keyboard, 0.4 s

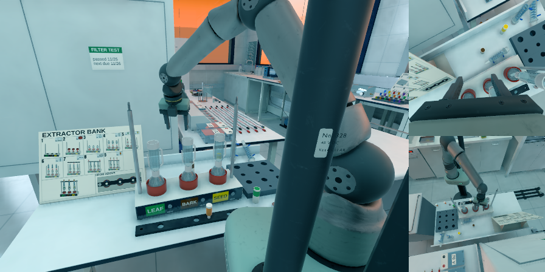R -110 268 792, 3 95 30, 99 0 -12, 66. Base. Camera 569, 0 36 93, 100 -1 0

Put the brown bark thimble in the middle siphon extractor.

> d25 f89 w55 i1 e8 l1
